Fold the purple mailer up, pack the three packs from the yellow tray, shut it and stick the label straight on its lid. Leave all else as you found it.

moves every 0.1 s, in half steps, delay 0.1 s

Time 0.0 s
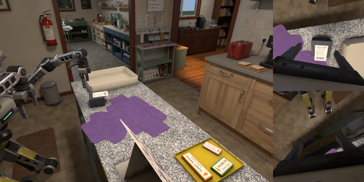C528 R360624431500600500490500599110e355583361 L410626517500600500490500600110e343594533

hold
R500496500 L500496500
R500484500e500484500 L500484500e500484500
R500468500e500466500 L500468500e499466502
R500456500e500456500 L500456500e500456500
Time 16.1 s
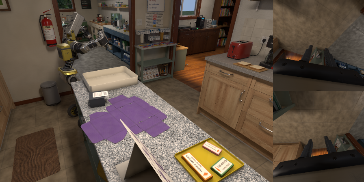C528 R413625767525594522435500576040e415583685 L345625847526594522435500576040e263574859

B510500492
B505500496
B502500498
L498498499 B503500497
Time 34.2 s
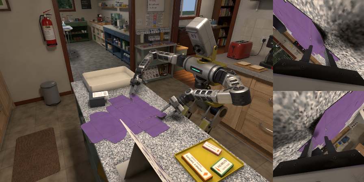C528 R488663545467560427551447432040e541610645 L543663473421560487551553432040e627603427

R501500498 L500500500500500500500
hold
hold
hold
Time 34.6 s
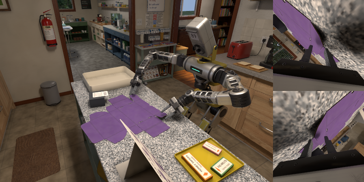C528 R489663545467560427551447433040e541610645 L543663473421560487551553432040e627603427

R507506490 L491508509
R514510482 L483512520
R515502481 L481502524
R515488481 L484488521
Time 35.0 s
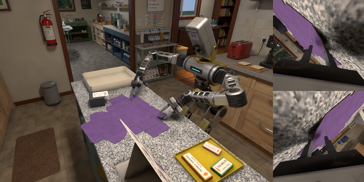C528 R491664542467560427551447432040e540610644 L540664477421560487551553432040e622604429

R514476482 L488480519
R514472482 L489474517
R514472482 L487474516
R515476481 L485478519
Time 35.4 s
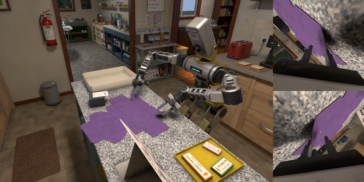C528 R493660539467560428551447432040e539609643 L538660480421560487551553432040e619602430

R515486481 L485486519
R516498479 L485498519
R515514481 L487512516
R513526484 L488524514e475508514
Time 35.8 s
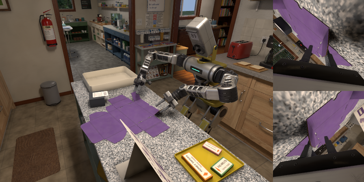C528 R497658534467560428551447432040e537609640 L534659485421560487551553432040e613601434

R512530486 L490528515e474510516
R510530485 L490526515e477516513
R507518490 L494516508e491514504
R505512494e497504496
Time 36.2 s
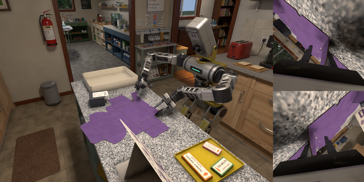C528 R499664531467560428551447432040e536612638 L532664487421560487551553432040e609604436

Re498494499
hold
hold
R495502504499500502492 L502502496500500500492
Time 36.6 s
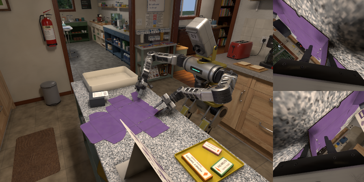C528 R499664531467560427551447433040e536612638 L532664487421560487551553432040e609604436

R494506508 L506506492
R495508509500500500492 L508508493500500500492
R492508511 L507508490
R492508511500500500492 L507508490500500500492
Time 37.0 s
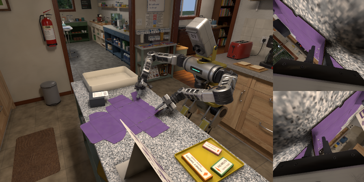C528 R498665533467560427552447433024e536612639 L534665485421560487551553432025e610605435

R493508510 L507508490
R495504504500500500493 L504506493500500500493
L501502498
R500500500500500500496 L500500500500500500497
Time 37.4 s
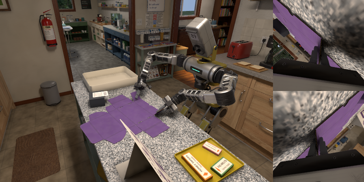C528 R497666534467560427552447433009e537612640 L535666484421560487551553432009e612605434

hold
R499500502500500500497 L501500498500500500497
R497500501507502495500 L499500497502500492500
R496498498520500488500 L499498497505500478500
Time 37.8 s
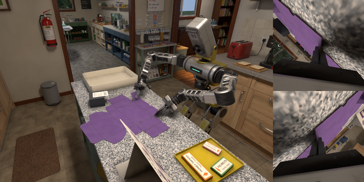C528 R497666534467561428550447432002e536611639 L535666484422562488552553433003e612605434

R496494495533498481500 L497496494510502464500
R496494495541498474500 L496494491515504454500
R497494494546496468500 L494494490518506448500e496474507
R497496494551494463500 L494496490521508443500e488510505
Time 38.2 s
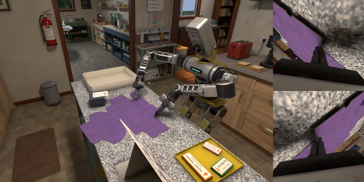C528 R496664532481583447543458420002e530604627 L533665483445583497566541437003e611596435

R499500493551494459500 L497498489526508441500e479518509
R502504492546496454500 L500502487531508444500
R504508493541498451500 L501504485532506447500
R506510492538498452500 L501508485531506449500
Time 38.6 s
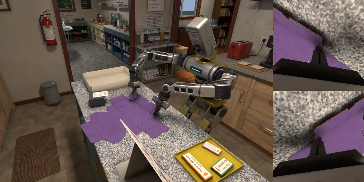C528 R496663530512596477534474410002e524600605 L532663480482596520576526440003e606600438

R505514494536500453500 L502510488529504452500
R508516497525512457500 L506514488530494464500
R511518501511528461500 L509516487531478475500
R512518504502542465500 L514516487530464486500
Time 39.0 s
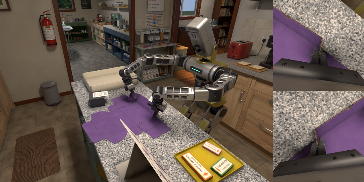C528 R497663528541591489517481403002e524605587 L532663478504590543585520452003e601607441

R512520506498550470500 L518518487526456493500
R514520507496554473500 L520518488525452495500
R518520509496554473500e496516568 L522518489524450492500
R519520507499556472500e502512573 L522518489523450490500
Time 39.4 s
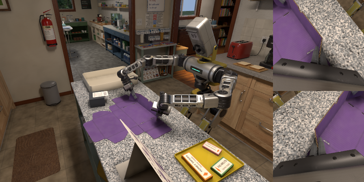C528 R499663529548581466473477407002e523608598 L535663476486580558597523491003e613611433

R520520508500556473500e505512573 L522520489522452489500
R523520508503554472500 L523520490521452486500
R523520508506554471500 L525520491521452482500e553504480
R526520507509554471500 L525518491521452477500e544496485
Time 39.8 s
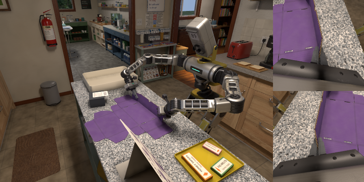C528 R503664530542573446432486428002e525609613 L538664474468572561594514532003e625613428

R527520505514552469500 L525518491520454474500
R526520502521544464500 L523518487521464464500
R527520500528538456500 L521518486524472454500
R525520500531534453500 L519518485525476448500
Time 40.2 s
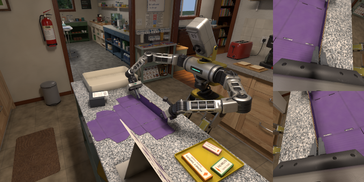C528 R507664530539571442411513456002e526607618 L542664473467571563581487557003e629611426

R525518500534530452500e492492471 L517518484522478446500
R522518498537530454500 L517518484518476444500
R520518497540532458500 L515516485514474442500
R519516499544536464500 L514514487507472443500
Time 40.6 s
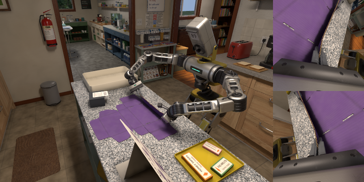C528 R512664528550571450415550484002e525605611 L544664471483571569558450565003e623610428

R515514497546536468500 L510514489500472444500
R513512498549532471500 L509512491497472442500
R511512497551528472500 L506510492496476444500
R508510497543522477500 L504510493494482452500e456484524
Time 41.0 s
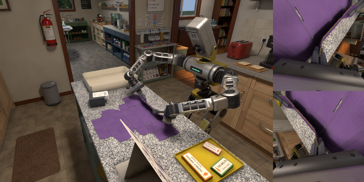C528 R515664527556573462429566523002e524601603 L545665470500574568521434572003e615607432

R505508498532516485500 L503508495493488465500
R504508502511504497500 L505506496497496489500
R503508504486494509500e501496519 L507506495502506514500
R503508506471484517500 L507508495503514533500
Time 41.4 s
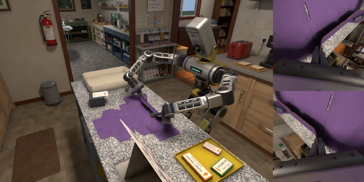C528 R515664527558574465432567530002e524600601 L546665469504574567514433573003e613606433

R503510508462480521500 L507510495505520543500
R501512507460476524500 L507510495503524547500
R501512507461474527500 L505512494500526547500
R499514506464476531500 L505512494496526547500
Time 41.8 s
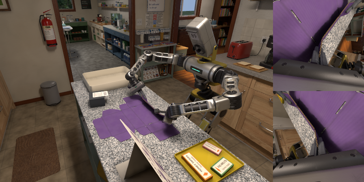C528 R516664528553571453419558497002e525603611 L547664469491571570549442565003e621609429

R500514504465476533500 L504514493491524547500
R498516504467476537500 L504514493489524546500
R498516504469476538500 L501516494487524547500
R496516503472480542500 L501516494482520547500
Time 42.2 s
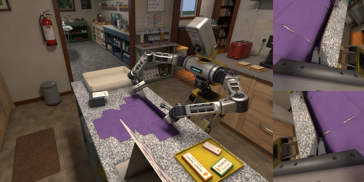C528 R517664528545570445411532467002e526606619 L548664470480570569578468554003e629612427

R496518503472484544500e515504541 L501516494478516547500e544500489
R498518504474488545500 L505518496476512546500
R498520504476492546500 L505518496476508546500
R498520504480496539500 L505518496478506538500
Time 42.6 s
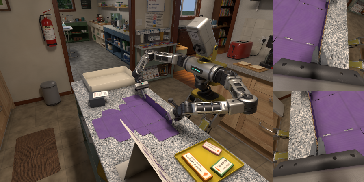C528 R518664529528571435411493455002e530606628 L549664470461570560587507548003e639612424

R500520504485498528500 L502518496483504527500
R496520503492498516500 L500518496493502514500
hold
L497518494500500500500
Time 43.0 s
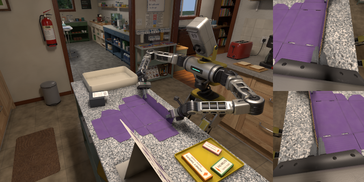C528 R519664529519569430414477454002e532606632 L549664470453569555586523545003e644612424

hold
R493518501499500497538 L497518494501500498538
hold
R498506499498500499500
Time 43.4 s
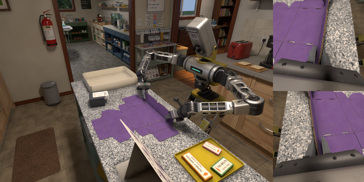C528 R518666529520569430414478454040e532607632 L549666469454569556587522545041e643613424

R502498501
R499498502 L503498499
R496490512 L508490489
R493476526 L517476480
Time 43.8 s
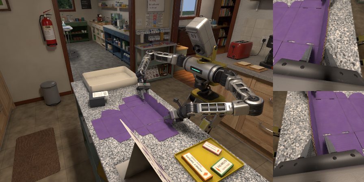C528 R517665530519569430414478454040e533607633 L550665468454569556587522545041e645613424

R490462540 L527462469
R488452548 L533454463
R487450552 L535448459
R481448544501504498500 L528448460501496498500
